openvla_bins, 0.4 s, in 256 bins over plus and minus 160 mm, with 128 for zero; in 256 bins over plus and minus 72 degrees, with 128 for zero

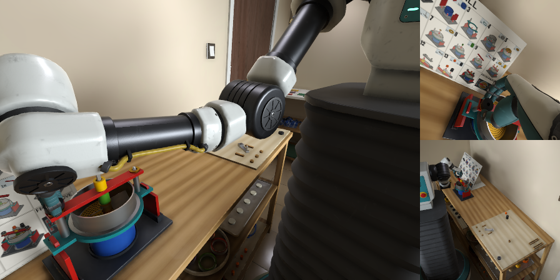R -272 108 347, -1 91 41, -71 -30 64, 22, tips 16 27 125, 24 64 125, 6 64 126, -10 43 56, -22 42 51. Base. Camera 425, 2 -91 -41

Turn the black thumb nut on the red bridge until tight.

128 128 128 128 167 146 17 128 128 128 128 128 128 128 128 128 128 128 128 128 128 128 128 128 128
